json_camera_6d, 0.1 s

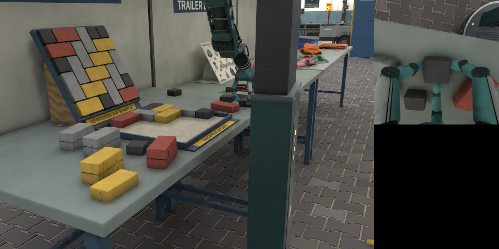R 265 -113 1659, 2 96 29, -76 21 -61, 57, tips 0 -40 152, 35 20 152, -26 15 151. Base. Camera 414, -2 -96 -29
{"arm": {"position": [0.265, -0.113, 1.659], "rotation": [0.645, 0.212, -0.734, -0.764, 0.206, -0.612], "gripper": 0.057, "thumb": [0.000, -0.040, 0.152], "index": [0.035, 0.020, 0.152], "middle": [-0.026, 0.015, 0.151]}, "base": [0.000, 0.000, 0.000]}

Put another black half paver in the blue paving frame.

{"arm": {"position": [0.265, -0.116, 1.658], "rotation": [0.645, 0.213, -0.734, -0.764, 0.205, -0.612], "gripper": 0.042, "thumb": [0.000, -0.011, 0.141], "index": [0.001, 0.001, 0.136], "middle": [0.001, 0.000, 0.136]}, "base": [0.000, 0.000, 0.000]}
